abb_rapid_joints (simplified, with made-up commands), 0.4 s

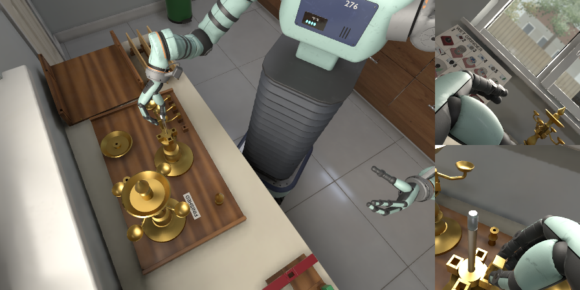R joints 26 29 5 110 64 -109 92, 528 -288 215, 16 47 -87, 85 -52 -12, 6, tips 13 29 104, 18 49 105, 4 46 106. L joints -2 74 -25 106 20 42 108, 415 291 250, 17 -98 9, -98 -18 -9, 81, tips 13 10 103, 18 -89 104, 3 -89 105. Torso joints 285. Camera 807 70 829, -43 -24 -87, -53 85 2
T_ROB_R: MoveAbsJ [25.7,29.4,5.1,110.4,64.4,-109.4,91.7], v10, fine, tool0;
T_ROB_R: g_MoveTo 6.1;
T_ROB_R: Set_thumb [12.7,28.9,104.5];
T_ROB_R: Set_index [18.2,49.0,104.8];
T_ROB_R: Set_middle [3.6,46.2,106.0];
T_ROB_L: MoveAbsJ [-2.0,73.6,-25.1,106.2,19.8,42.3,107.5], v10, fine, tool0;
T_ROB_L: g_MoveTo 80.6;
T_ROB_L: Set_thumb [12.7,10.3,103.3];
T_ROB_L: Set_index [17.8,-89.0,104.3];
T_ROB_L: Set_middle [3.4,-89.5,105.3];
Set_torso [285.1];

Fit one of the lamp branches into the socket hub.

T_ROB_R: MoveAbsJ [25.6,29.6,3.7,111.2,61.9,-108.8,90.2], v20, fine, tool0;
T_ROB_R: g_MoveTo 0.0;
T_ROB_R: Set_thumb [15.3,43.6,99.5];
T_ROB_R: Set_index [17.3,39.4,101.1];
T_ROB_R: Set_middle [3.8,42.3,104.1];
